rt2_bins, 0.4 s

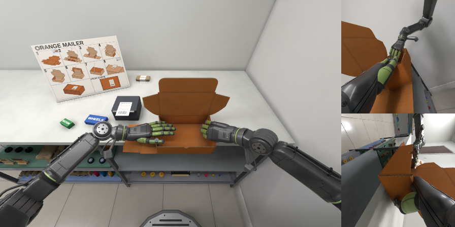R 461 -176 829, 74 3 -68, 2 100 7, 6, tips 16 43 122, 20 63 124, 4 64 124, -12 65 121, -27 65 109. L 409 62 807, 0 -54 -84, -20 83 -53, 29, tips 55 -104 74, 27 -143 97, 4 -153 102, -17 -145 97, -38 -125 83. Base. Head 0 47. Camera 95 2 1338, 69 0 -73, 0 -100 0

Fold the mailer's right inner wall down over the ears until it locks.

0 128 129 139 125 166 131 219 125 103 140 129 143 132 128 137 131 128 134 129 128 132 128 129 128 127 128 128 128 177 128 128 128 128 128 128 128 128 128 128 128 128 127 130 129 128 128 128 128 128
